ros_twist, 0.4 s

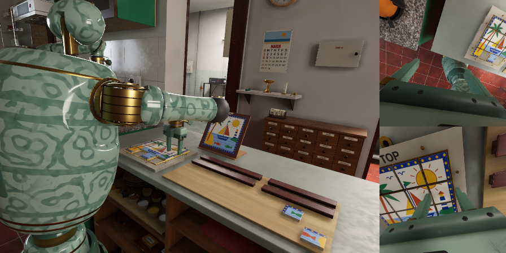R 504 -103 35, 0 0 -100, -12 -99 0, 59. L 400 304 294, 0 0 -100, 0 -100 0, 110. Base. Camera -279 -662 413, 82 50 -26, 53 -84 6

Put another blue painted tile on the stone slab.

right_twist: {linear: {x: -0.002, y: -0.007, z: 0.035}, angular: {x: -0.02, y: 0.00, z: -0.02}}
right_gripper: {position: 0.059}
left_twist: {linear: {x: 0.000, y: 0.000, z: 0.000}, angular: {x: 0.00, y: 0.00, z: 0.00}}
left_gripper: {position: 0.110}
cmd_vel: {linear: {x: 0.000, y: 0.000}, angular: {z: 0.000}}
